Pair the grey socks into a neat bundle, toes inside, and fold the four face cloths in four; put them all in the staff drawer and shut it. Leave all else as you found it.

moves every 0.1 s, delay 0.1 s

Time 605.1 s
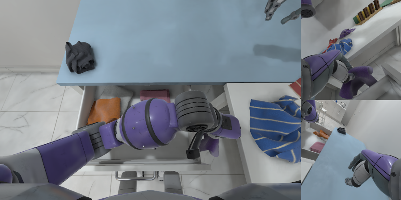C569 R599568342494600503406493533030t515524624i521570626m504569625r487570622e620535265 L557610261512599498401513507005t514463624i519442625m504443626r488449622e462598255 E500569

hold
hold
hold
hold
hold
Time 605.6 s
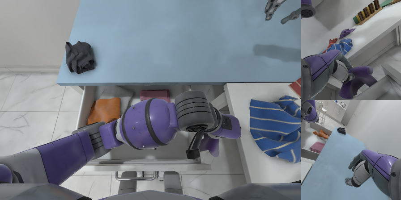C569 R599568342494600503406493533030t515524624i521570626m504569625r487570622e620535265 L557610261512599498401512507005t514463624i519442625m504443626r488449622e462598255 E500569

hold
hold
L498500500499499500500
L495501500
L492502500500499499500
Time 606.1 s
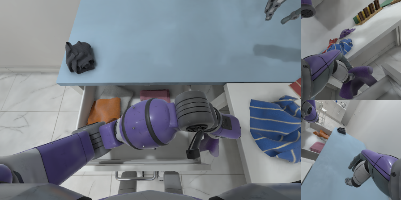C569 R599568342494600503406493533030t515524624i521570626m504569625r487570622e620535265 L556610261512599497401513506005t514463624i519442625m504443626r488449622e461598254 E500569

L490503500500498499500
L488504500499498499500
L487504499498498499500
L486504499498498499500
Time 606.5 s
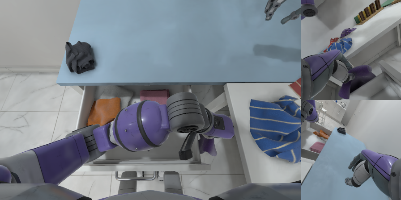C569 R599568342494600503406493533030t515524624i521570626m504569625r487570622e620535265 L552612261514599496401514503005t514463624i519442625m504443626r488449622e455600252 E500569

L486505500499497499500e482501496
L488504500
L489503500499498500500
L491503500
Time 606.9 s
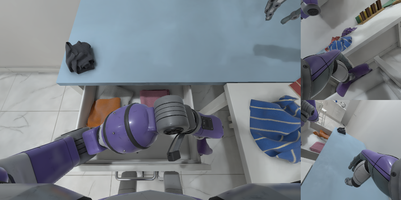C569 R599568342494600503406493533030t515524624i521570626m504569625r487570622e620535265 L546613260515599496401515500005t513463624i519442625m504443626r488449622e449600250 E500569

L494502500499499500500
L497501500
hold
hold
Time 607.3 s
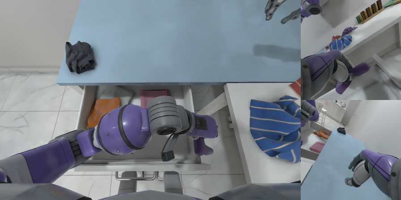C569 R599568342494600503406493533030t515524624i521570626m504569625r487570622e620535265 L544614260516599495401515498005t513463624i519442625m504443626r488449622e447600249 E500569

hold
hold
hold
L498500500
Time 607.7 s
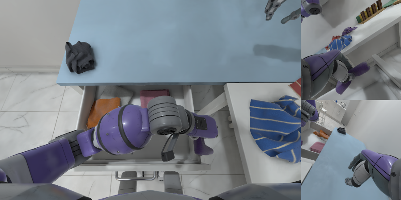C569 R599568342494600503406493533030t515524624i521570626m504569625r487570622e620535265 L544614260515599495401515498005t513463624i519442625m504443626r488449622e447600249 E500569

L495501499500499499500
L492502499
L489503500e491502489
L487503500500499500500e492503482
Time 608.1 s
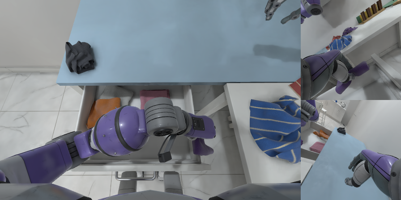C569 R599568342494600503406493533030t515524624i521570626m504569625r487570622e620535265 L542615260517598495401516498005t513463624i519442625m504443626r488449622e444600246 E500569

L486504499e492503477
L485504500499499500500e492502477
L485504500499499500500e493502477
L487503500500499500500e493501481
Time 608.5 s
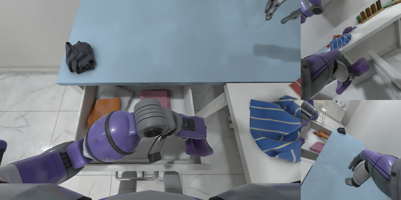C569 R599568342494600503406493533030t515524624i521570626m504569625r487570622e620535265 L535616260517598494402517496005t513463624i519442625m504443626r488449622e440601237 E500569

L488503500500499500500e493500485
L491502500500499500500e495500488
L494501500500499500500e498500490
L497501500e500500494
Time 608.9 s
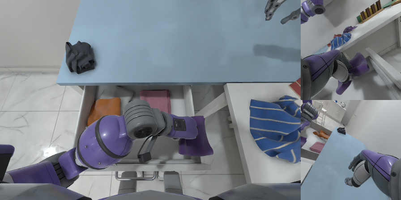C569 R599568342494600503406493533030t515524624i521570626m504569625r487570622e620535265 L531617260518598494402518495005t513463624i519442625m504443626r488449622e438601231 E500569

hold
hold
hold
hold
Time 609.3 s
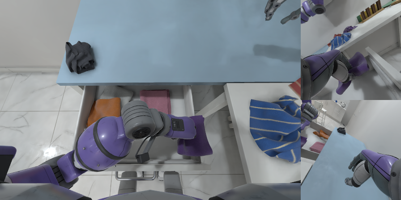C569 R599568342494600503406493533030t515524624i521570626m504569625r487570622e620535265 L530617260518598494402517495005t513463624i519442625m504443626r488449622e438601231 E500569

hold
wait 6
Le491498514
Le484494527
L500500500e482492531
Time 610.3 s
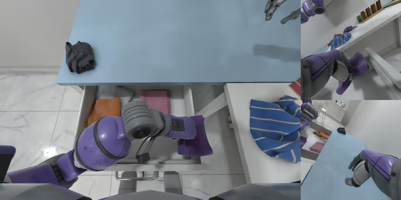C569 R599568342494600503406493533030t515524624i521570626m504569625r487570622e620535265 L530617260517598494402517495005t513463624i519442625m504443626r488449622e435600236 E500569

Le484490530
Le487491526
hold
hold
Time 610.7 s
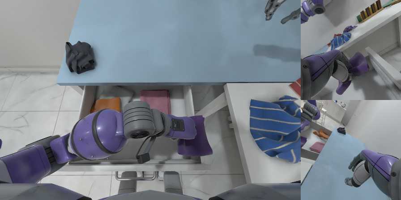C569 R599568342494600503406493533030t515524624i521570626m504569625r487570622e620535265 L530617260517598495402517494005t513463624i519442625m504443626r488449622e430597246 E500569

hold
hold
L499502500
L498504500499500500500e499501494
L497506500499500501500e500502491
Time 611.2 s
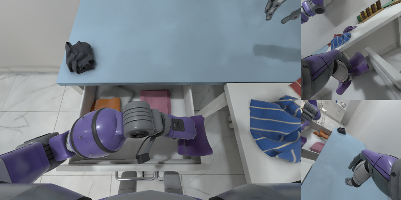C569 R599568342494600503406493533030t515524624i521570626m504569625r487570622e620535265 L530618260518598494402517495005t513463624i519442625m504443626r488449622e430597245 E500569

L496508500e500502490
L495510501499500501500e499502490
L494512500499500502500e498501490
L494512500499500502500e499501490
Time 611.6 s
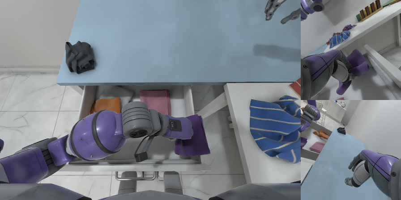C569 R599568342494600503406493533030t515524624i521570626m504569625r487570622e620535265 L528622260516598492401516494005t513463624i519442625m504443626r488449622e429598241 E500569

L494512500499500502500e499501490
L495512500e500501490
L495512500499500502500e500501490
L495512500499500503500e501501491
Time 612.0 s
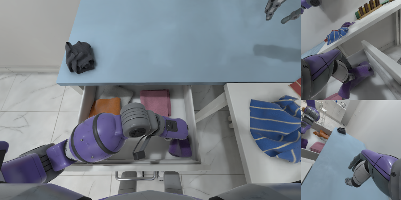C569 R599568342494600503406493533030t515524624i521570626m504569625r487570622e620535265 L526627260514599491401513494005t513463624i519442625m504443626r488449622e429598237 E500569

L495512500e501501492
L496512501500500502500e500501494
L496510500
L497507500499500501500
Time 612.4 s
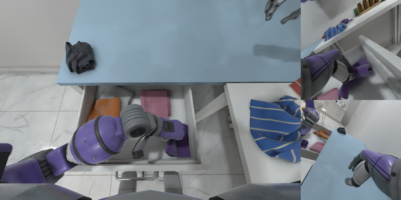C569 R599568342494600503406493533030t515524624i521570626m504569625r487570622e620535265 L524632260510599490401510495005t513463624i519442625m504443626r488449622e429598234 E500569

L498505500499500501500
L499503501500500501500
hold
L500500500
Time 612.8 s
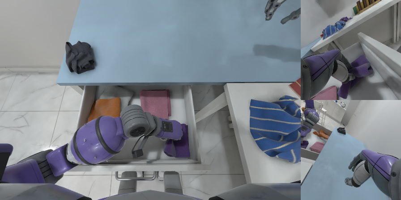C569 R599568342494600503406493533030t515524624i521570626m504569625r487570622e620535265 L523634260509599490401509495005t513463624i519442625m504443626r488449622e429598234 E500569

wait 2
L499501500
L498502500
L496503500
L494504500500500501500
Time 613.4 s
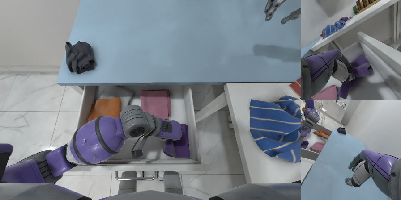C569 R599568342494600503406493533030t515524624i521570626m504569625r487570622e620535265 L522635260509599490401509495005t513463624i519442625m504443626r488449622e428598234 E500569

L492505500
L491506500500501501500t506467484
L490506500
L490505501
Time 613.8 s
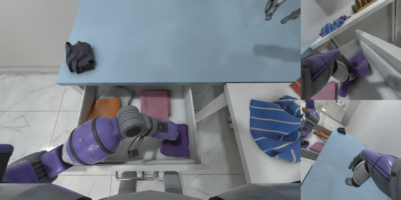C569 R599568342494600503406493533030t515524624i521570626m504569625r487570622e620535265 L518637260508599490400507496005t513463624i519442625m504443626r488449622e425597233 E500569

L490504500
L490503499500499499500
L490503500500499498500
L490503500500500498500m501512495
